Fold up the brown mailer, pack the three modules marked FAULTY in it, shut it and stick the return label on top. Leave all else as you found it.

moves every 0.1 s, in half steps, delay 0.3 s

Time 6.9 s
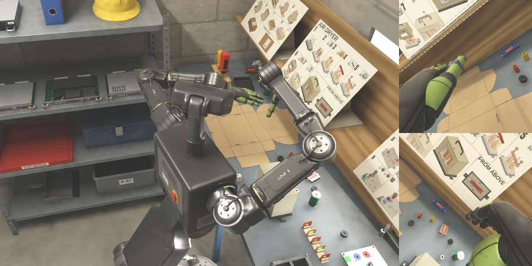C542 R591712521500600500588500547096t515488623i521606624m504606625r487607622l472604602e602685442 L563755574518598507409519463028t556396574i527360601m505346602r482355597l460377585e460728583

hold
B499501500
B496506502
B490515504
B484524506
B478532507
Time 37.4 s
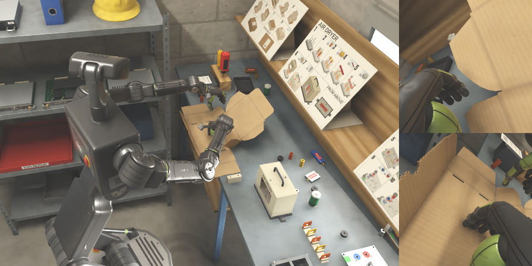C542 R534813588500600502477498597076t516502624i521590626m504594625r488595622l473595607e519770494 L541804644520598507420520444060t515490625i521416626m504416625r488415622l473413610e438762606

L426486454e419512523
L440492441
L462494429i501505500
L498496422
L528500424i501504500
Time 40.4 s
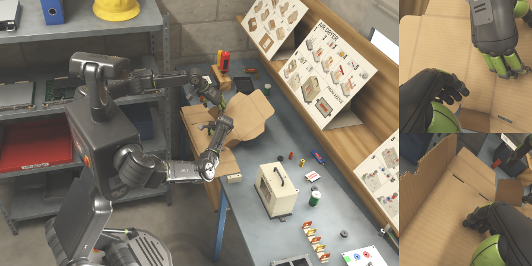C542 R534813588500600502477498597076t516502624i521590626m504594625r488595622l473595607e519770494 L534792623503593536409488540060t515491625i522416625m504416625r488415622l473413610e438753611

L512502510515532507500
L513502512515532507500
L510502511515530507500
L506502506510518503500
hold
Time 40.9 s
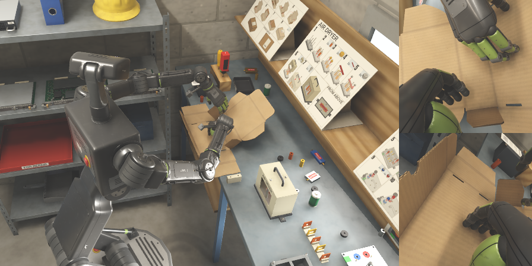C542 R534813588500600502477498597076t516502624i521590626m504594625r488595622l473595607e519770494 L537792627510588547426474563060t515491625i522416625m504416625r488415622l473413610e444750609

hold
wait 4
L497498499
hold
hold
hold
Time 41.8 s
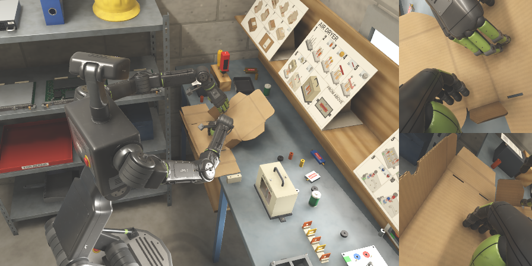C542 R534813588499600502477498597076t516502624i521590626m504594625r488595622l473595607e519770494 L539793629513585551434469569060t515491625i522416625m504416625r488415622l473413610e447748607

L506528498501498502500t500496500i499505500m500505500r500505500l500504500
L509554497
L506550494500498500500t500496500i500505500m500505500r500505500
L503530490t500496500i500505500m500505500r500505500l500503499
L498512490t500496500i500505500m500505500r500505500
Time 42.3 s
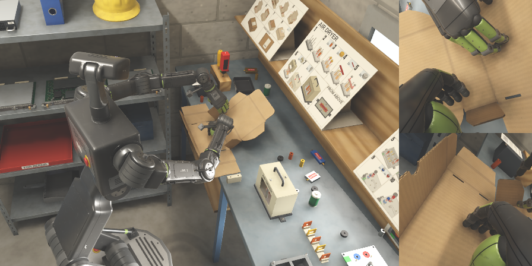C542 R534813588500600502477498597076t516502624i521590626m504594625r488595622l473595607e519770494 L539797629512585551434469568055t515489625i521418625m504418625r488418622l473416610e447749606

L499502492t500496500i500505500m500505500r500505500l500504500
L498498494t500496500i500505500m500505500r500505500l500506500
L499496492t500496500i500505500m500505500r500505500
L499498492t500496500i500504500m500505500r500505500l500505500
L499498492t500495500i500505500m500505500r500505500l500505500e497494503
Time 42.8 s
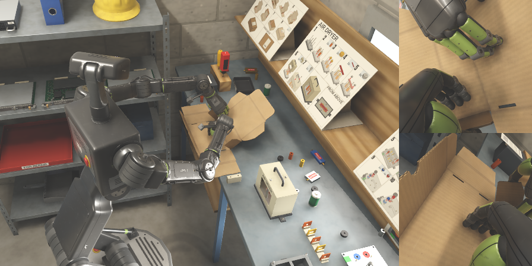C542 R534813588500600502477498597076t516502624i521590626m504594625r488595622l473595607e519770494 L539803627512585551433469568042t515483625i521426625m504426625r488425622l473421609e448753605

L499498492t500495500i500505500m500505500r500506500l500505500
L499496492t500495500i500505500m500505500r500506500l500505500
L497498491t500495500i500505500m500505500r500506500l500505500
L497498492t500494500i500505500m500505500r500506500l500505500
L499498492t500494500i500505500m500505500r500506500l500505500
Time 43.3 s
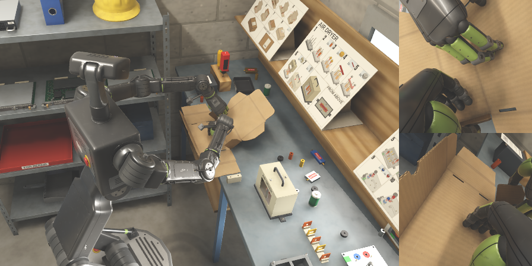C542 R534813588500600502477498597076t516502624i521590626m504594625r488595622l473595607e519770494 L539802625512585551433469568027t515477625i521434625m504434625r488434622l472430609e447752606

L499498492t500494500i500505500m500505500r500506500l500505500
L499498492t500494500i500505500m500505500r500506500l500505500
L499498492t500493500i500505500m500505500r500506500l500505500
L499498492t500493500i500505500m500505500l500505500
L498498494t500498499i500505500m500505500r500501499l500505500
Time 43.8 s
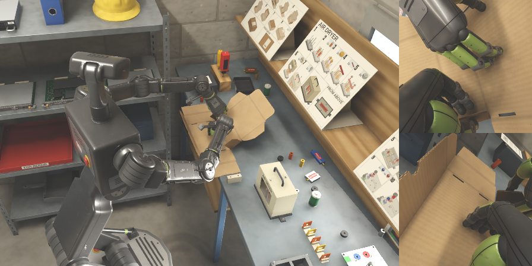C542 R534813588500600502477498597076t516502624i521590626m504594625r488595622l473595607e519770494 L539802623512585551433469568012t515469625i521442625m504442625r488444622l472438609e446753606

L499498496t501491497i500503499m500501499r500503499l500507500
L499498496t502484494i500505497m500502498r500503498
L494500494499500498500t502478492i499507496m500503497r500504498
L487502492499498496500t502481492m500504497r501505498
L480506490498494490500t502482493i499508497m501505498r501504498
